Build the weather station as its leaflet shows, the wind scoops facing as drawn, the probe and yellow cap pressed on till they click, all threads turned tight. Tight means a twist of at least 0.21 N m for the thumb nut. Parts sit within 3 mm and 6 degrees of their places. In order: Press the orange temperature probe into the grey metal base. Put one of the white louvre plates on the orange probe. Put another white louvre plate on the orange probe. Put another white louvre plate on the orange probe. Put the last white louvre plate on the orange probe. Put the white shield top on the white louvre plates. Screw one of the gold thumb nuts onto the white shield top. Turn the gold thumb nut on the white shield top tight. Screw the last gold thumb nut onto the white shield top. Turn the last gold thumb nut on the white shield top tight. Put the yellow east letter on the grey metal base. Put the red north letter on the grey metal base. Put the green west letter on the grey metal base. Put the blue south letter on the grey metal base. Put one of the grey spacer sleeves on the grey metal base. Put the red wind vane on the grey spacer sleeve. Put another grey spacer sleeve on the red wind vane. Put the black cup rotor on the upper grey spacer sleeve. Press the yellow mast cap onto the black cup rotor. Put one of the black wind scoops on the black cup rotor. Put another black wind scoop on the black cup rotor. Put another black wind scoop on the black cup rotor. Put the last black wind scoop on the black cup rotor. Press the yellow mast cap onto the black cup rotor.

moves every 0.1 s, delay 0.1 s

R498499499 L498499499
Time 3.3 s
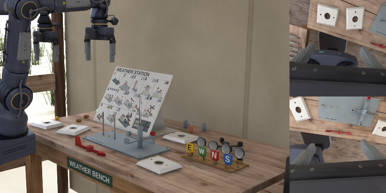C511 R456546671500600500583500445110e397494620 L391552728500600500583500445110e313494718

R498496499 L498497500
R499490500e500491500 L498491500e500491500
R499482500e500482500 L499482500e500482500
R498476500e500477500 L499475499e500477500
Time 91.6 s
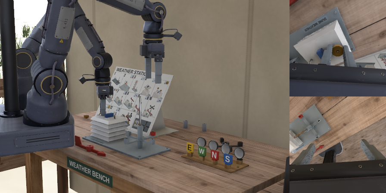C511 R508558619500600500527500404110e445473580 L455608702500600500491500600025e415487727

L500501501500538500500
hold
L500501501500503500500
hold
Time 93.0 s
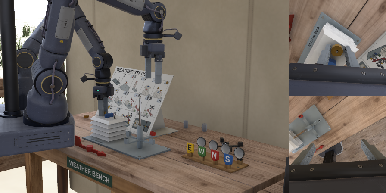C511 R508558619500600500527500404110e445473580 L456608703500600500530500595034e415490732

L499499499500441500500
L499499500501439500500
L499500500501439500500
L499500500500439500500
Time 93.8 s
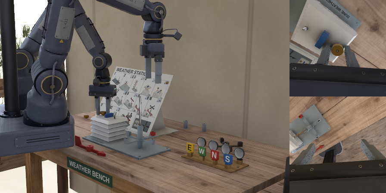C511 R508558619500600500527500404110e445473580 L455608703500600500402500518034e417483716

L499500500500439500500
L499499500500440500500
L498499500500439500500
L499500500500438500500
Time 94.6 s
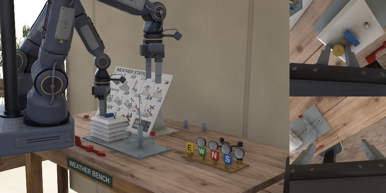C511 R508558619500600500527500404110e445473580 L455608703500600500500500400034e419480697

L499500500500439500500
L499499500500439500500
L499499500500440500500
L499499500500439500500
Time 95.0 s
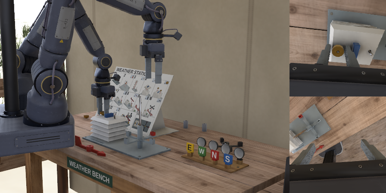C511 R508558619500600500527500404110e445473580 L456608703500600500577500436034e421481685

L499500500500440500500
L499500500500440500500e505511470
L498500500500439500500
L498499500500439499500
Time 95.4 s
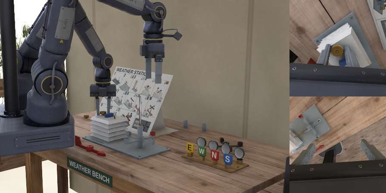C511 R508558619500600500527500404110e445473580 L456608703499600500598501519034e423485673

L498499500500440499500
L499500501500440500500e506518470
L499500501500439500500
L499500500500439500500
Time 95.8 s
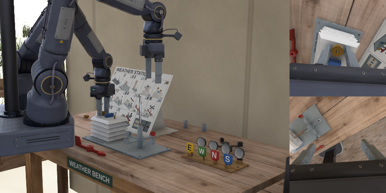C511 R508558619500600500527500404110e445473580 L456608703500600500550500587034e425491661

L498500500500439500500
L499500500500442500500
L499499500500463500500e503513485
L499499501500485500500
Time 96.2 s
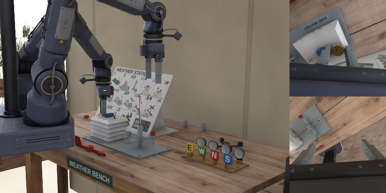C511 R508558619500600500527500404110e445474580 L456608703500600500470500595034e427498651

hold
hold
L499500500500501499466
hold
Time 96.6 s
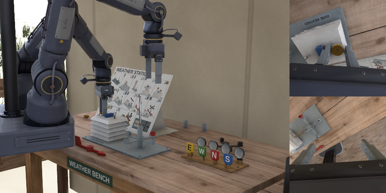C511 R508558619500600500527500404110e445473580 L456608703500600500465500594034e427500650

hold
hold
hold
hold
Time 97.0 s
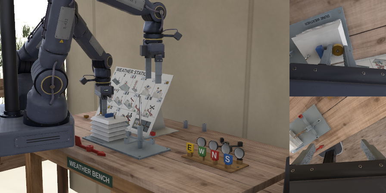C511 R508558619500600500527500404110e445473580 L456608703500600500465500594025e427500650

L498499501500504500500
L498499501500524500500
L498499501500547500500
L498499501500558500500e497483521
L498499501500561500500
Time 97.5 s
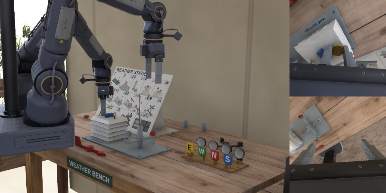C511 R508558619500600500527500404110e445473580 L456608703500600500497500600025e426496654

L498499501500562500500
L498499501500562500500
L498499502500561500500
L498500502500561500500
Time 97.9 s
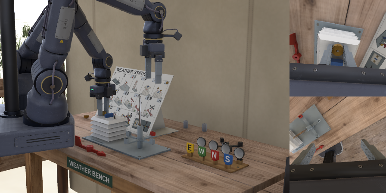C511 R508558619500600500527500404110e445473580 L456608702500600500575500566025e425489664

L499499502500561500500
L499499502500562500500
L499499502500562499500e496492526
L499499502500561499500
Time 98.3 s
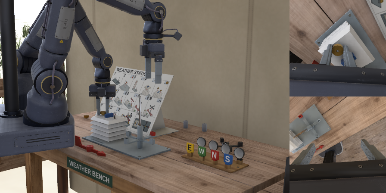C511 R508558619500600500527500404110e445473580 L455608702500600500599500485025e423484677

L500499502500561500500
L500499502500561499500
L500499502500561499500
L500499502500562499500
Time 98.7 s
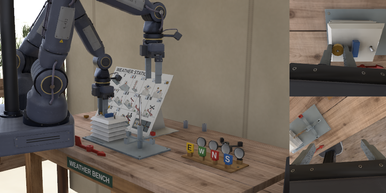C511 R508558619500600500527500404110e445473580 L455608702499600500552500415025e421481687

L500499501500562499500
L500499501500562499500
L500499501500562500500
L500499501499561500500
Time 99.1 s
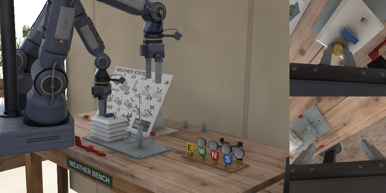C511 R508558619500600500527500404110e445473580 L455608703500600500467500406025e419480698

L500499501499561500500
L500499500499561500500e497503523
L500499500500562500500
L500499500500562500500
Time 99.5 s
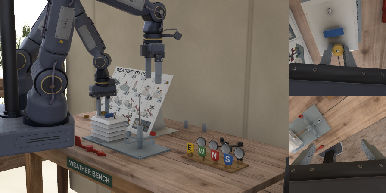C511 R508558619500600500527500404110e445473580 L455608703500600500411500455025e418481708

L499499500500562500500
L499499500499561500500
L499499500499562500500
L499499500500561500500
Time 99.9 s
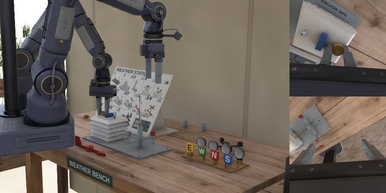C511 R508558619500600500527500404110e445473580 L456609703500600500414500550025e417483718

L499499500500562500500e497508519
L498499500500560500500
L498499501500560500500
L498499501500558500500
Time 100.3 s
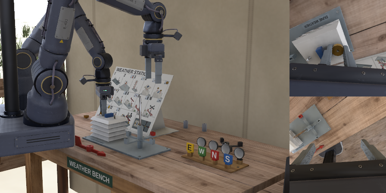C511 R508558619500600500527500404110e445473580 L456609703500600500482500598025e415487726

L498499501500538500500
L498499501500515500500
hold
hold
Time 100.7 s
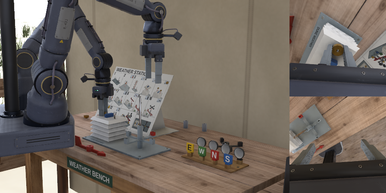C511 R508558619500600500527500404110e445473580 L456609702500600500537500593025e415490731

L498499502500499500510
L498499502500499500509
hold
hold
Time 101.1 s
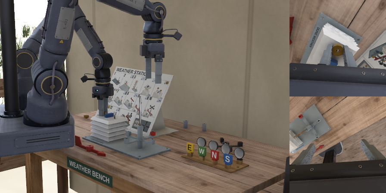C511 R508558619500600500527500404110e445473580 L456608703500600500538500593033e415490732

L499500499500495500500
L499500499500475500500
L499500499500453500500
L499499500500442500500e503490480
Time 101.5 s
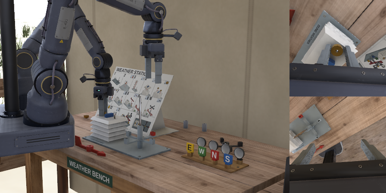C511 R508558619500600500527500404110e445473580 L456609703500600500515500599034e415489730

L499499500500440500500
L499499500500439500500
L499500500500439500500
L499500500500438500500
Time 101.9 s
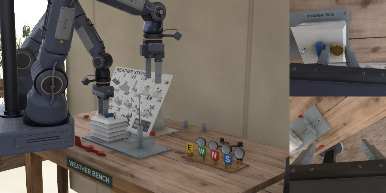C511 R508558619500600500527500404110e445473580 L456609703500600500435500576034e416485722

L499500500500438500500
L498499500500438500500e504493474
L499499500500438500500
L499499499501439500500
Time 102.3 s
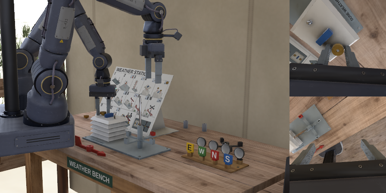C511 R508558619500600500527500404110e445473580 L455609703500600500400500498034e417482714

L499500500500440500500
L499500500500440500500
L499500500500438500500
L499499500500439500500
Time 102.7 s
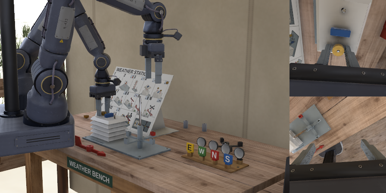C511 R508558619500600500527500404110e445473580 L456609703500600500437500422034e419481704

L499499500500440500500
L499499500500440500500
L499499500500438500500e504502472
L498500500500439500500
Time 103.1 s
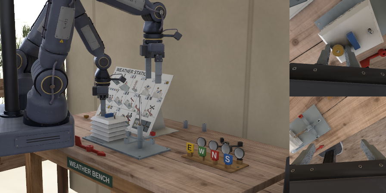C511 R508558619500600500527500404110e445473580 L456608703500600500519500402034e420480694

L499500500500439500500
L499500500500440500500
L499499500500439500500
L499499500500439500500
